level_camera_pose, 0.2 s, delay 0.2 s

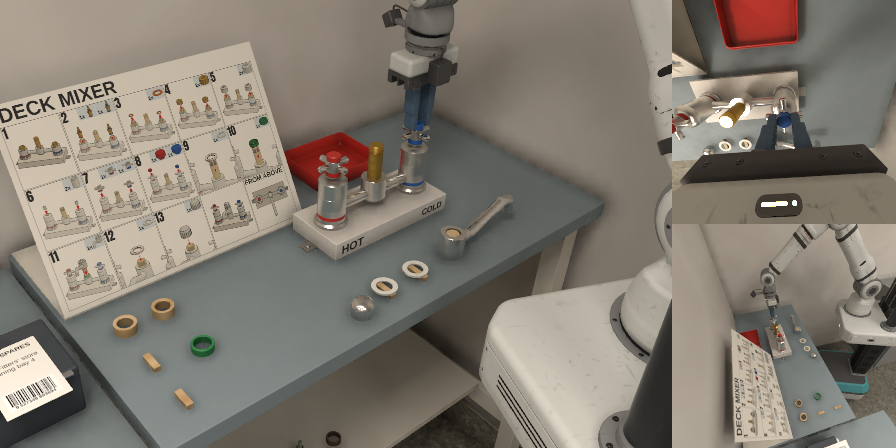R 159 564 1136, 0 100 0, 76 0 65, 20. Camera 725, 2 57 82, 100 -4 0
R540641534500600500576500565020

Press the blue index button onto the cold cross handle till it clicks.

R540645534500600499576500565012
